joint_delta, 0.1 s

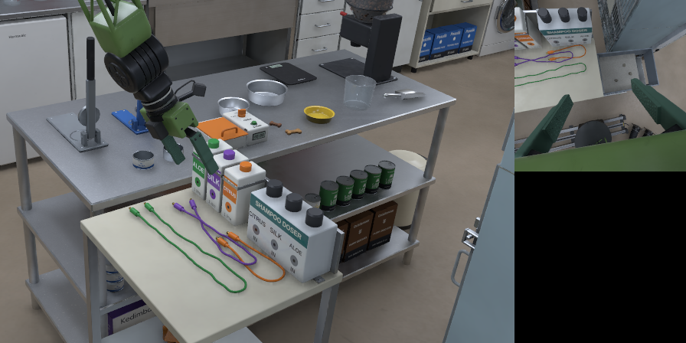R joints 11 18 138 -100 12 -90, 628 -157 414, 38 -28 -88, -11 -96 25, 104. Torso joints 886. Base. Camera -179 -986 1053, 67 55 -49, 67 -74 9

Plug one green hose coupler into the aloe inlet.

R500496498531499468500 T475 B500500500
